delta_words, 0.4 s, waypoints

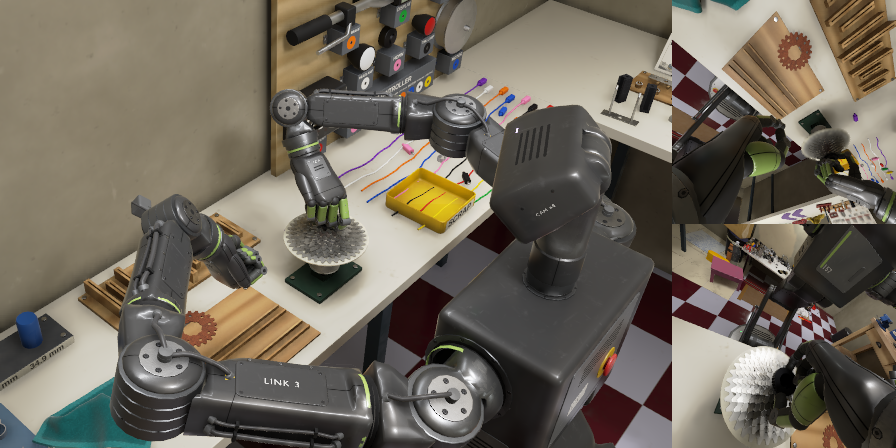R 32 930 1145, 1 100 1, 58 0 -82, 21, tips 16 22 106, 17 72 107, 6 44 71, -10 40 63, -21 39 56. L -76 843 973, 65 20 73, 4 -97 23, 0, tips 32 -78 94, 29 -110 121, 5 -40 64, -10 -37 59, -22 -38 55. Base. Camera 1067, 3 63 77, 100 -5 0

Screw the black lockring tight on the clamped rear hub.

R right 0 cw 25 close 15t501511497i502488496m500500496r500500496l500501497 L right 0 tipaway 0t500500500i500500500m500500501r500500500l500501500 B500500500
